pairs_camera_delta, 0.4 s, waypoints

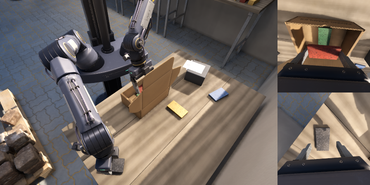R -114 268 608, 1 61 79, -1 -79 61, 80. L 35 -36 769, 25 77 58, 72 -55 41, 99. Base. Camera 706, -1 -62 -79

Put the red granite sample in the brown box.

R: position x=+2 y=+29 z=+32 rotation rx=+0.2 ry=+3.4 rz=+4.4 | L: position x=+2 y=+37 z=+44 grip=-10 | base forward=+0 left=+0 turn_left=+0.0
